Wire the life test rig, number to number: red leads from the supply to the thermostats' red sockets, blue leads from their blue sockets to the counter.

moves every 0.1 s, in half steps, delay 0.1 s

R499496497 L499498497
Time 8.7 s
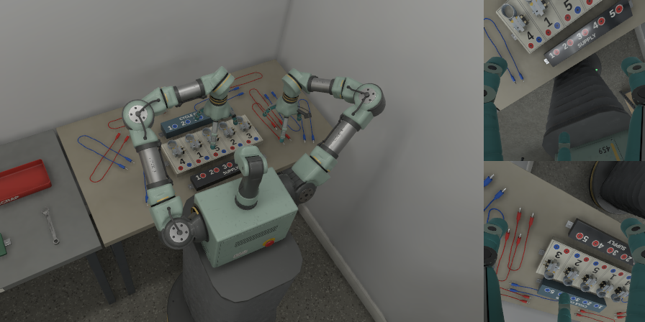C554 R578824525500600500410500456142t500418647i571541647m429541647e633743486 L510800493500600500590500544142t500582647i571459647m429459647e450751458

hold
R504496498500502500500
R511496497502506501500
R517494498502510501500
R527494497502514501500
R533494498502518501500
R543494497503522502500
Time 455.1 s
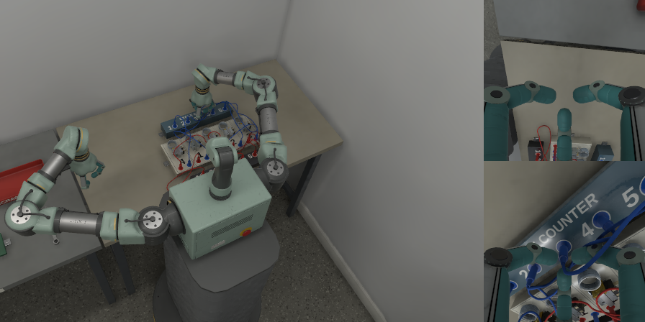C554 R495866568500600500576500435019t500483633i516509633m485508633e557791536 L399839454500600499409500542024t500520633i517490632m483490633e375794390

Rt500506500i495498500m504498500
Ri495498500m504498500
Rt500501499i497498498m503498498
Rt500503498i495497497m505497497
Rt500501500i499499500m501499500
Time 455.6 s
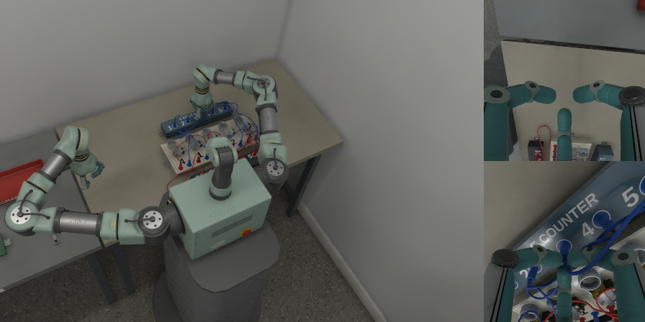C554 R495866568500600500576500435008t500488632i511506632m490506632e557791536 L399839454500600499409500542024t500520633i517490632m483490633e375794390

Rt500502499i497498499m502499499
Rt500505498i493496496m505497497
Rt500503498i496497497m503498498
R503504499t500502499i497498498
R503510499m501500500
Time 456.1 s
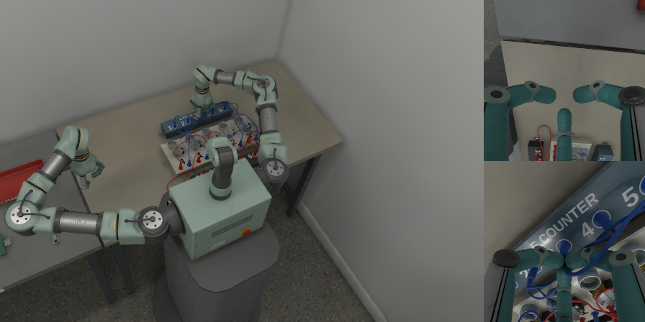C554 R495866568500600500576500435003t500490632i509505632m493504630e557791536 L399839454500600499409500542024t500520633i517490632m483490633e375794390

R503516499i498498499
R502522497t500501500m500500501
R502526497
R504530498
R504530498t500502500i496497499m502499499
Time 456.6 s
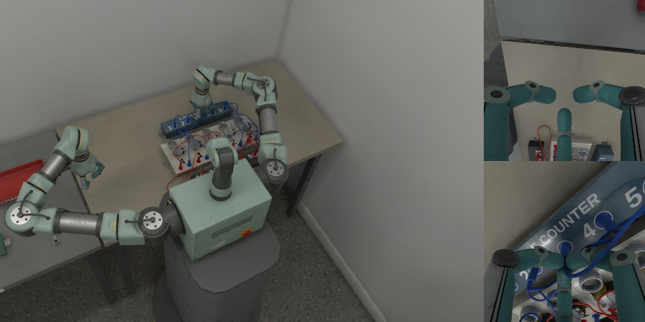C554 R495867568499600501576501435003t500490631i509506631m493504631e557792536 L399839454500600500409500542024t500520633i517490632m483490633e375794390

Rt500504499i495496498m504498498
Rt500505498i493495496m506497496
Rt500506498i492494496m507496496
R505520499
hold
R505514499t500503499i494495497m504497497
R505504499t500491506i505502505m493503505
R505498499t500478509i520510509m479512509
Rt500476510i525513510m474515510
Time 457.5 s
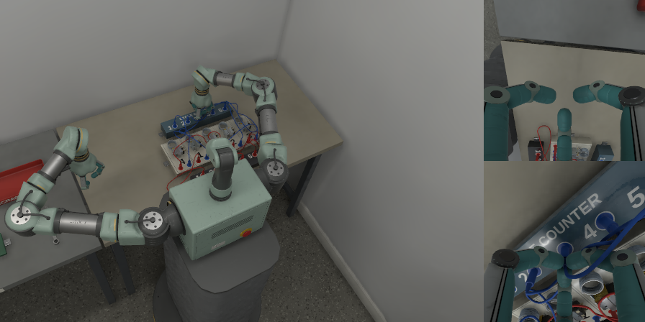C554 R495868568500600500576501435005t500489631i509506631m491505631e556793536 L399839454500600499409500542024t500520633i517490632m483490633e375794390

R505498499t500477506i528515509m477513507
R504492498i521511504m488507503
R504490498i516509502m492504501
R504492498t500498500i512506501m494503501
R504494498m494502501
